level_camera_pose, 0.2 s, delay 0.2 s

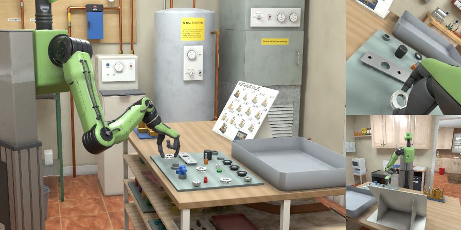R -12 533 1996, 1 100 -1, 100 -1 7, 22, tips 15 21 124, 15 71 125, 7 44 67, -10 41 59. Base. Camera 1401, 0 18 98, 100 0 0
R497633749501600499600499507022t500500500i500500500m500500500r500500500 B500500500

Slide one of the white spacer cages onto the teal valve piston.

R517623756503600497600497500007t500507499i500494499m500501499
